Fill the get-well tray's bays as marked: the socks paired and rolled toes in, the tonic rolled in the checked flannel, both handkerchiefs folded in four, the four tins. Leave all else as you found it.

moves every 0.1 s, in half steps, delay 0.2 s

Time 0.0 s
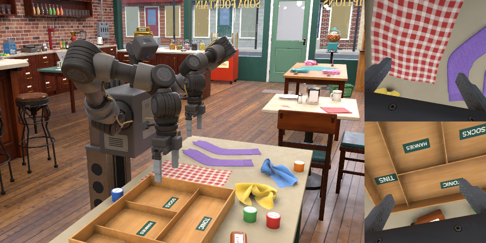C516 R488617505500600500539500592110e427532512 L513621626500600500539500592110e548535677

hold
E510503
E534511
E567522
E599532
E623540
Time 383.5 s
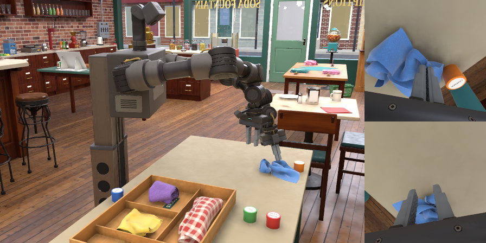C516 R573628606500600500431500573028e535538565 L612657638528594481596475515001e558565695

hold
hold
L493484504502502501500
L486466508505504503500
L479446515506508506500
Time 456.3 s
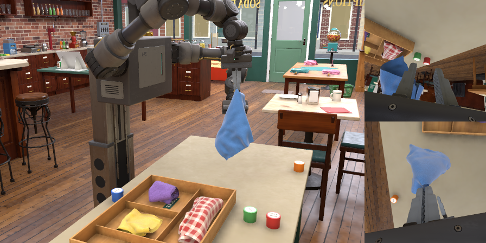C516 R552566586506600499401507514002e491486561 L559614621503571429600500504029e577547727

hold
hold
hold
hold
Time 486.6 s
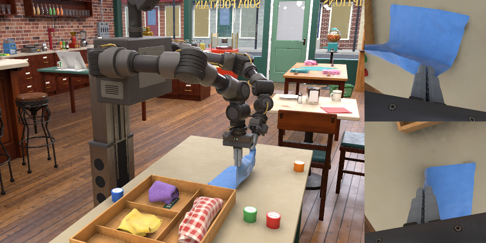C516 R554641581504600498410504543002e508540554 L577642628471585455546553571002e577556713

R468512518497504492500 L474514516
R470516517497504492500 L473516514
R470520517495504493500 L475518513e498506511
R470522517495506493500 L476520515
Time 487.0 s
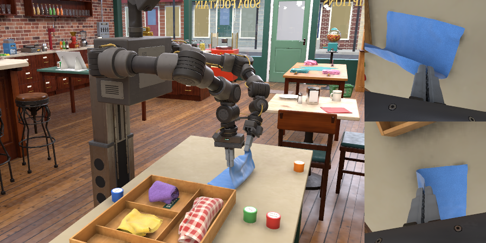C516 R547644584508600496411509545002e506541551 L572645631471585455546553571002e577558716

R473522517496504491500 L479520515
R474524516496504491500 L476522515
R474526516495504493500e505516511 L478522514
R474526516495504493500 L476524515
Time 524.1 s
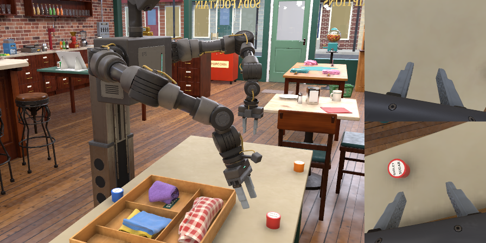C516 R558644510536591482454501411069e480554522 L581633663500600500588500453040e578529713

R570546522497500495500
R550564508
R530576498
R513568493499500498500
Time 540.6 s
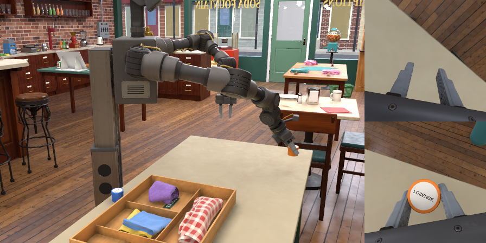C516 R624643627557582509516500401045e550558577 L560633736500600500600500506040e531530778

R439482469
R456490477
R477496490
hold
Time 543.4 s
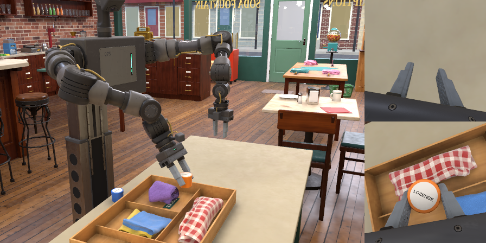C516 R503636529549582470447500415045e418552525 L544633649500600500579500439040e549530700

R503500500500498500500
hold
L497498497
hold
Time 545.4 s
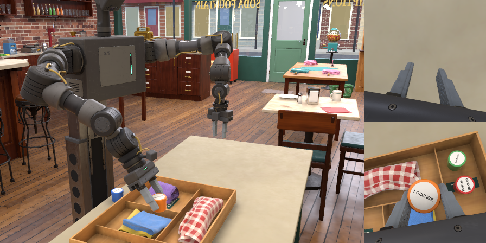C516 R482636488553582477460500408045e392550518 L543633649500600500579500439040e549529699

R419532468
R423540475
R446560486
R472574492
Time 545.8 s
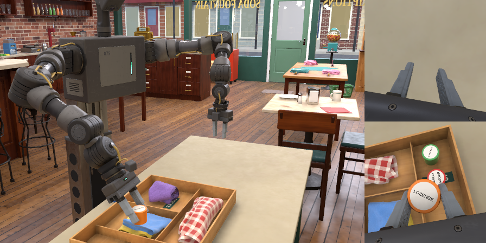C516 R468640477553582478461500408045e383552517 L543633649500600500579500439040e549529699

R492568500
R497550500
R500524500
hold
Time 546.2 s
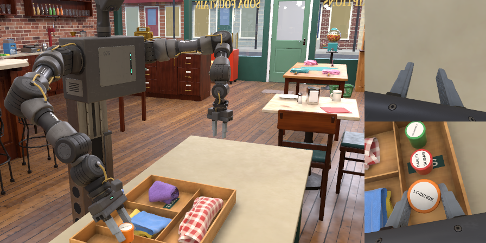C516 R461653475553582478461500408045e381560518 L543633649500600500579500439040e549529699

hold
hold
hold
R500506500
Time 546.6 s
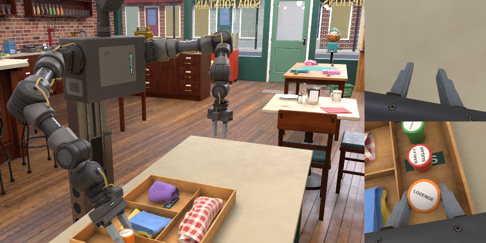C516 R460656475553582478461500408045e382562519 L543633649500600500579500439040e549529699

R499512501
R499520501
R500522500
R500520500
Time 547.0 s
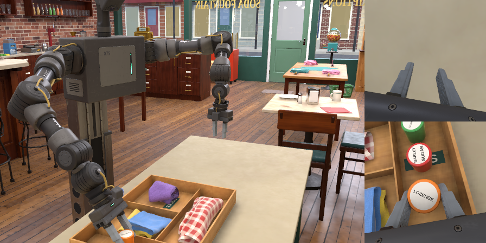C516 R460658475552582478461500408045e382563519 L543633649500600500579500439040e549529699

R501516501
hold
hold
hold
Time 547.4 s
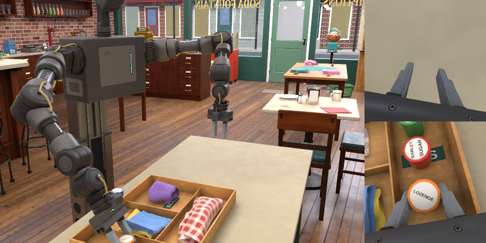C516 R461662475553582478461500408045e384566520 L543633649500600500579500439040e549529699

R499500501
R500504500
R500506500
R500506500
R500506500
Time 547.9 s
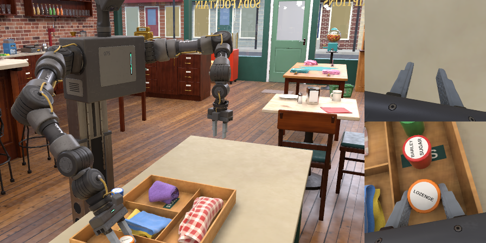C516 R461663475553582478461500408045e384567520 L543633649500600500579500439040e549529699

R500506500
R500500500
hold
hold
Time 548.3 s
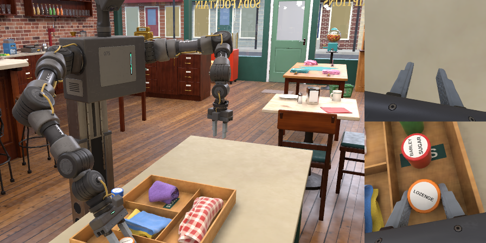C516 R461664475553582477461500408045e385567520 L543633649500600500579500439040e549529699

hold
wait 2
R499500501500500500512
hold
hold
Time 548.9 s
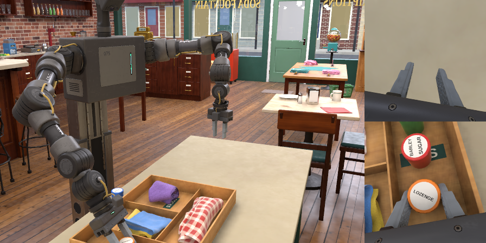C516 R461664475553582478461500408045e384567520 L543633649500600500579500439040e549529699

hold
hold
hold
R500478500
R499456501
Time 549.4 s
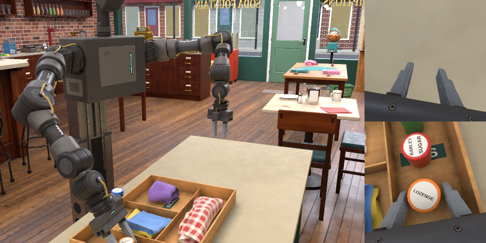C516 R460664475553582478461500408057e384567520 L543633649500600500579500439040e549529699

R496432501
R492422509501498501503
R482424530503498508500
R474438553507500515505
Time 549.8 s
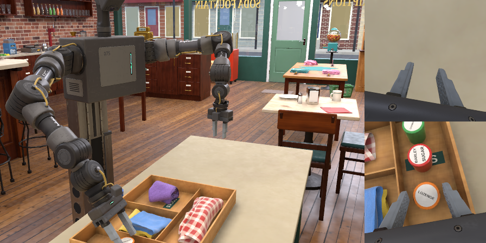C516 R460652475552582478461500408057e379559518 L543633649500600500579500439040e549529699

R470458571509500520500
R468470581510500524500
R470478588512500525500
R470484588510500524503
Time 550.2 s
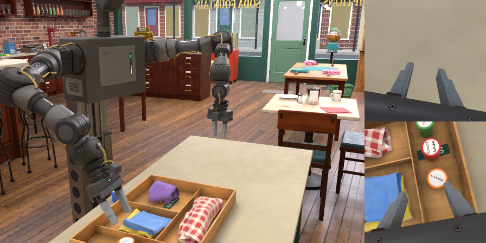C516 R454642489542589482461500408062e373549517 L543633649500600500579500439040e549529699

R470492588509498523500e513478498
R470498591509500520500e516478498
R470502591507500518500e517490500
R470506591509500517503e517498500
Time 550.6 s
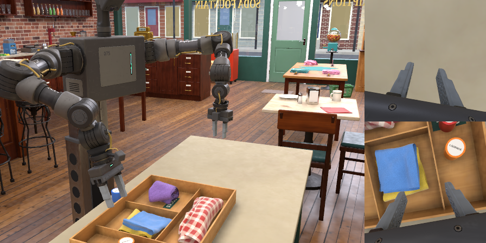C516 R448639507528595488461500408065e374544516 L543633649500600500579500439040e549529699

R471508592507500515500e520502500
R474508589506500514500e524498498
R474508589506500514500
R475512591507500513500
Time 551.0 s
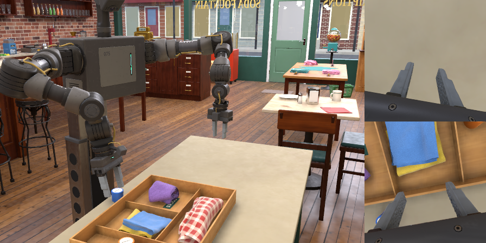C516 R443640523519598491461499408068e376544516 L543633649500600500579500439040e549530699

R478514591507500513500
R482514592504500513500
R488518589504500513500
R492526588506500514500
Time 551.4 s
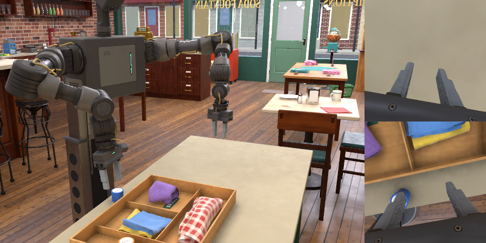C516 R438643544510599496461500408068e386546517 L543633649500600500579500439040e549529699

R498542576507500513500
R499558561504500510500e564542521
R500574534503500506500
R499580513
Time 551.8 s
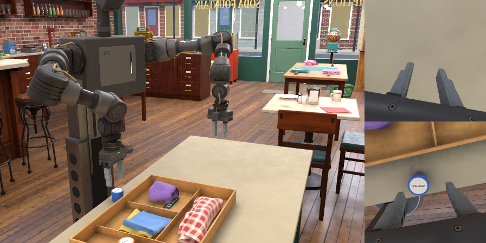C516 R437649558502600499461500408068e398551519 L543633649500600500579500439040e549529699

R499570501
R499550499
R500526500
hold
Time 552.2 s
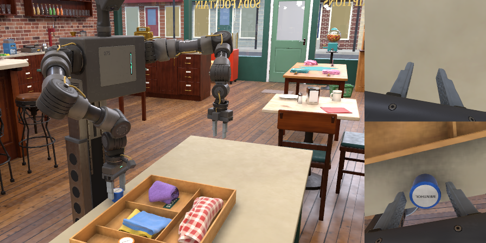C516 R437665561500600500461500408068e403563523 L543633649500600500579500439040e549529699

hold
R500498500500500500474
hold
hold
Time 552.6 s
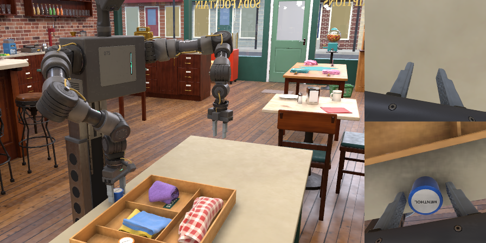C516 R437666561500600500461500408068e403564523 L543633649500600500579500439040e549529699

R500500500
hold
hold
hold
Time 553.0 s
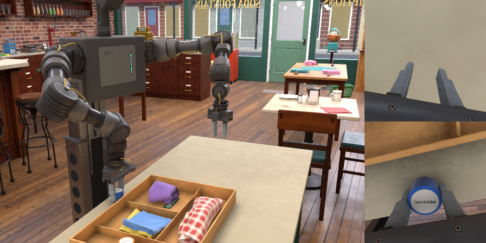C516 R437666561500600500461500408046e403564523 L543633649500600500579500439040e549529699

R500500500500500500495
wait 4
R497480500
R494458500
R494434497
R496420490e493440487
R497420469e477434483
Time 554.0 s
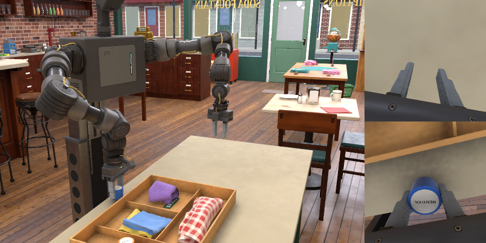C516 R437661561500600500461500408046e401559521 L543633649500600500579500439040e549529699

R497434446e459440482
R499454426
R499470415
R501484411
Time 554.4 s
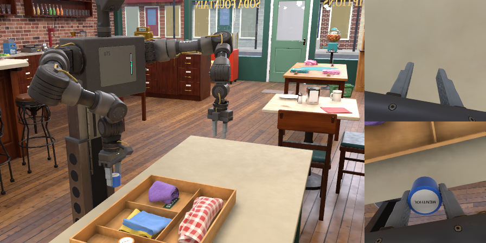C516 R436646553500600500461500408046e394547518 L543633649500600500579500439040e549529699

R502492409
R505496409
R506496408
R506498408
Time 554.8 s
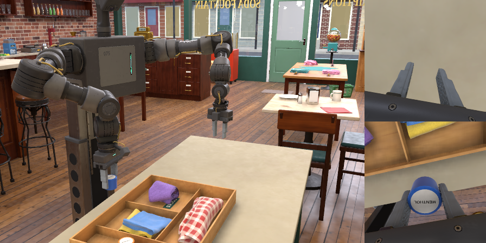C516 R436643535500600500461500408046e386544517 L543633649500600500579500439040e549529699

R506498408
R506498408
R508498409e517490500
R510498409
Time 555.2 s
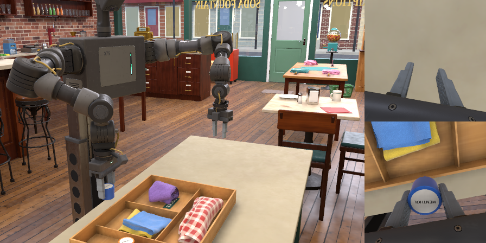C516 R437642518500600501461500408046e384544517 L543633649500600500579500439040e549529699

R513498409
R513504409
R513512412
R513530426
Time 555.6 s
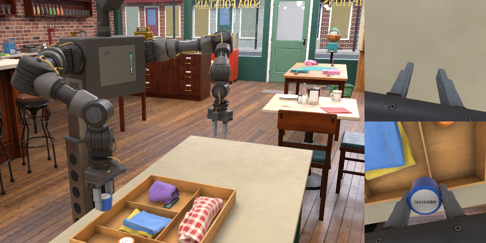C516 R439642497500600501461500408046e391543517 L543633649500600500579500439040e549529699

R512550445
R508572469
R503582489
R500572500
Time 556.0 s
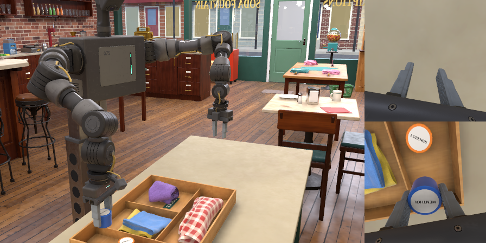C516 R441650483500600501461500408046e403552521 L543633649500600500579500439040e549529699

R499552501
R499526501
hold
hold
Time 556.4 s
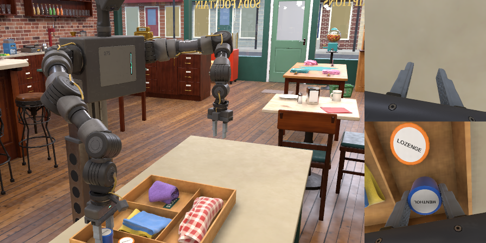C516 R442662482500600500461500408046e407560523 L543633649500600500579500439040e549529699

hold
hold
R500502500
R500504500
R501506501
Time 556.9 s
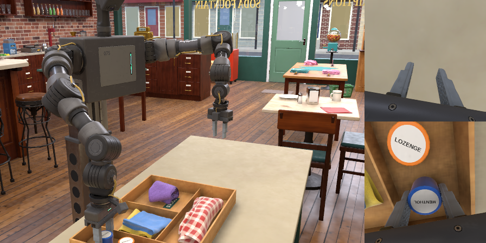C516 R442663482500600500461500408046e407561524 L543633649500600500579500439040e549529699

R501506501
R499506501
R497508500
R500500500
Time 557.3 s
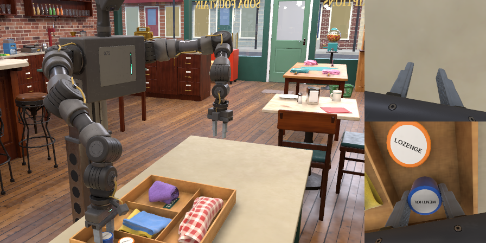C516 R442664483500600500461500408046e408562524 L543633649500600500579500439040e549529699

hold
R500500500
hold
hold
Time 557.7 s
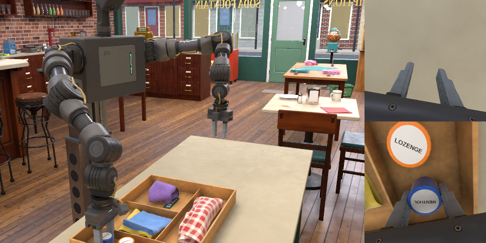C516 R442664483500600500461500408046e408562524 L543633649500600500579500439040e549529699

hold
R499500499500500500512
hold
hold
hold
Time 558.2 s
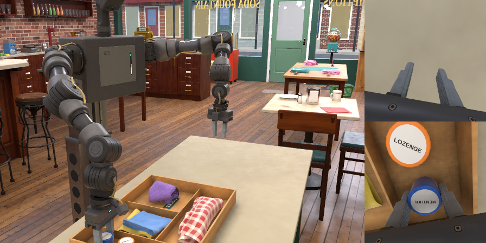C516 R442664482500600500461500408049e408562524 L543633649500600500579500439040e549529699

R500496503500498500490
R499480501
R497460500500500500500
R496440501500500500503
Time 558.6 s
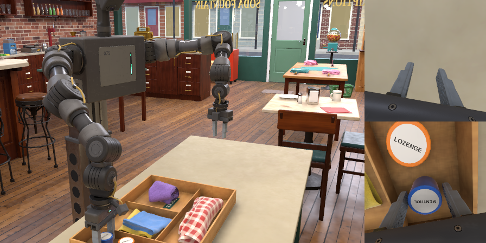C516 R442664483500600500462500408058e408562524 L543633649500600500579500439040e549529699

R493428504500500500518
R493420504
R493420504500500500520
R492420503
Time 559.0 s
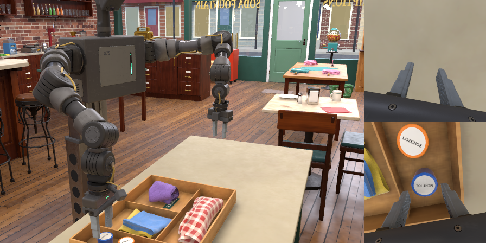C516 R440649483500600499462500408066e400550520 L543633649500600500579500439040e549529699

R489420503501500501508
R489420506
R487422507501500501506
R487424507
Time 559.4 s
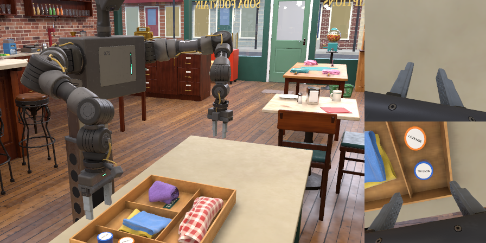C516 R438633484500600500462500408081e393539518 L543633649500600500579500439040e549529699

R487426507501500499503
R489440506
R490460504
R494482503
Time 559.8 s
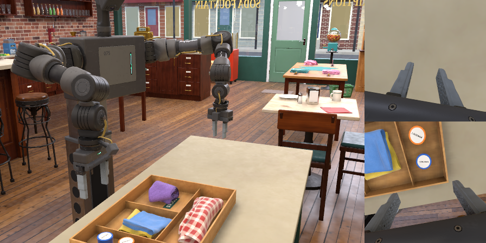C516 R436619485501600500462500408090e389532517 L543633649500600500579500439040e549529699

hold
R500500500
hold
hold
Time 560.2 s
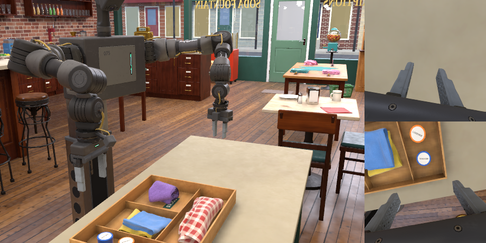C516 R435616485501600500462500408090e386529517 L543633649500600500579500439040e549529699

hold
hold
hold
hold
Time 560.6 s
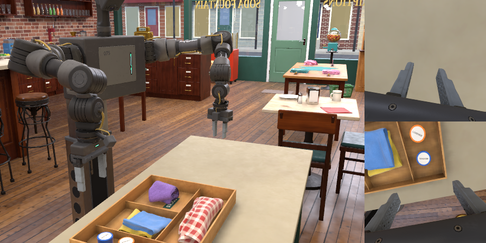C516 R435616485501600500462500408090e386529517 L543633649500600500579500439040e549529699

hold
hold
hold
hold
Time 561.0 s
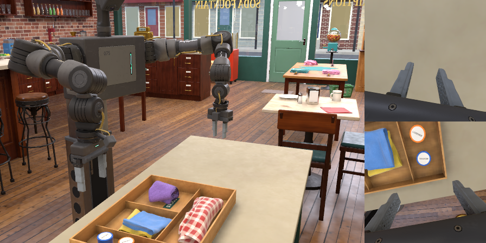C516 R435616485501600500462500408090e386529517 L543633649500600500579500439040e549529699

done
